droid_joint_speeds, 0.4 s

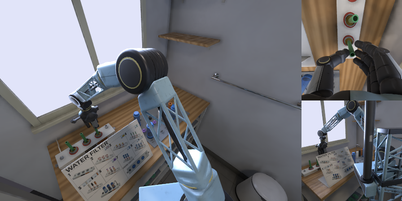R joints -32 36 22 92 -19 46 19, 577 547 983, 10 9 -99, 74 66 14, 13, tips 0 -18 176, 30 16 177, 0 18 179, -30 16 178. Torso joints 476. Base. Camera 25 195 1637, 76 -8 -64, -10 -99 0

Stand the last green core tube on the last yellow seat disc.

[-0.02, 0.04, -0.02, 0.03, -0.02, -0.07, 0.02, 1.00, 0.000, 0.000, 0.000, 0.000, 0.000, 0.000, 0.000, 0.000, 0.000, 0.000, 0.000, 0.000, 0.000, 0.000, 0.000, 0.000]
